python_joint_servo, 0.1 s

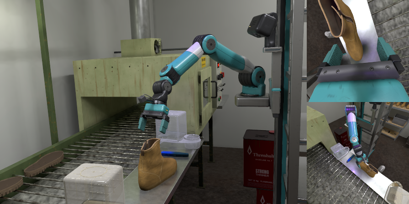R joints -47 54 78 -16 19 -21, 617 420 198, 12 52 -85, 98 -22 0, 94. Torso joints 739. Camera 197 1555 523, 33 -93 -17, -94 -33 -5
arm.servo_j([-0.821, 0.943, 1.358, -0.286, 0.331, -0.367])
arm.gripper.move(0.094)
torso.move(0.739)

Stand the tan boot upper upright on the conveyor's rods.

arm.servo_j([-0.842, 0.952, 1.341, -0.279, 0.336, -0.355])
